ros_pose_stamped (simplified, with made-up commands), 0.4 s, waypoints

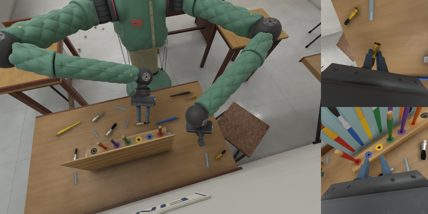R 735 -136 111, 74 -23 -63, -37 -92 -10, 30. L 864 126 66, 12 27 -96, -42 -86 -29, 13. Base. Camera 1032 -122 807, -44 11 -89, 25 97 0
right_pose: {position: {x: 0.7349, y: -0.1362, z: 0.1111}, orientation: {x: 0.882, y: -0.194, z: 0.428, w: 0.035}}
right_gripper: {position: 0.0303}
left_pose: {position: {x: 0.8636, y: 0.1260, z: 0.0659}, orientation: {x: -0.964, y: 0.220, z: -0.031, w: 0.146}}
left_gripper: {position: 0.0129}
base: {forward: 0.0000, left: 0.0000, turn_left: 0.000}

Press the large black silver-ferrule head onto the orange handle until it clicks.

right_pose: {position: {x: 0.7187, y: -0.2407, z: 0.0950}, orientation: {x: 0.923, y: -0.299, z: 0.241, w: 0.016}}
left_pose: {position: {x: 0.8448, y: 0.0889, z: 0.1016}, orientation: {x: -0.880, y: 0.380, z: -0.032, w: 0.283}}
left_gripper: {position: 0.0003}
